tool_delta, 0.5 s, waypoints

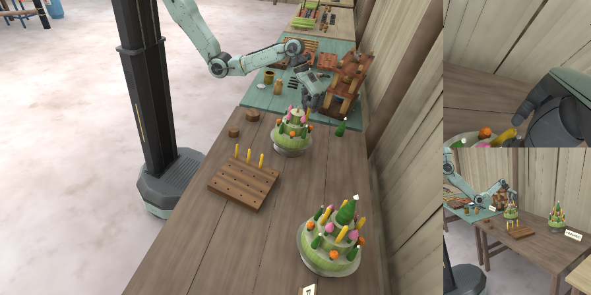R 398 597 952, 1 100 0, 63 -1 -78, 10, tips 19 36 148, 21 77 150, 8 52 89, -13 49 80. Base. Camera 847, 2 66 75, 100 -2 0

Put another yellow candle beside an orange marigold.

R429500474500500500501t500499500i499500500m500500500r500500499 B500500500
